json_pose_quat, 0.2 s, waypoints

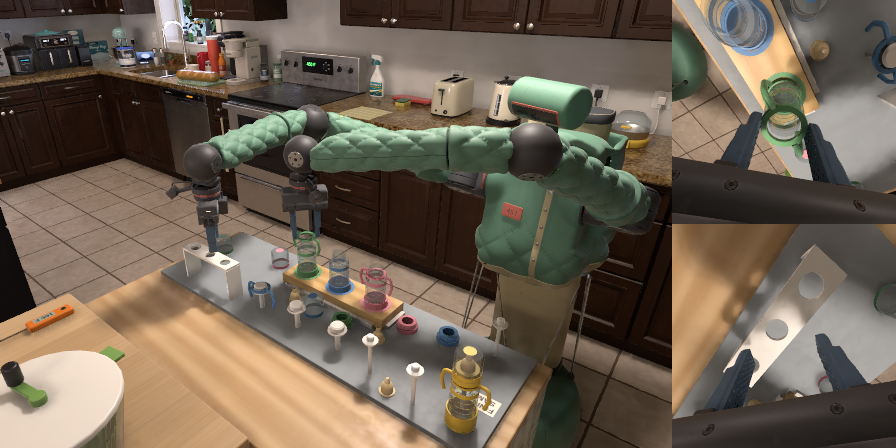R 896 -545 143, 0 0 -100, -65 -76 0, 65. L 742 -368 157, 0 0 -100, 75 -66 0, 46. Base. Camera 1521 376 721, -69 -57 -45, -63 78 -1
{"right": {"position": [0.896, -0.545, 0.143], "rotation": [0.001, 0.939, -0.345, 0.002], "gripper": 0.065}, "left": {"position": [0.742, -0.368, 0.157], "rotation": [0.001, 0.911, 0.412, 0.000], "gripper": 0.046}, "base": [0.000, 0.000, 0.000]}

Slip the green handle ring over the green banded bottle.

{"left": {"position": [0.742, -0.369, 0.146], "gripper": 0.042}}
